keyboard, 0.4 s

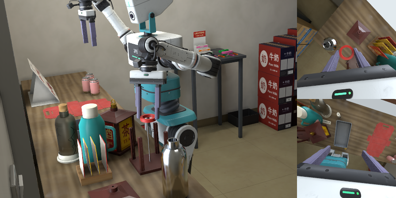R -328 299 1948, 0 100 0, -45 0 89, 128. L -36 486 1303, -7 98 -20, -95 -1 31, 58. Base. Camera 783, -2 31 95, 100 7 0

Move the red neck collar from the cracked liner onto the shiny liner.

L> d69 f4 s52 q9 x10
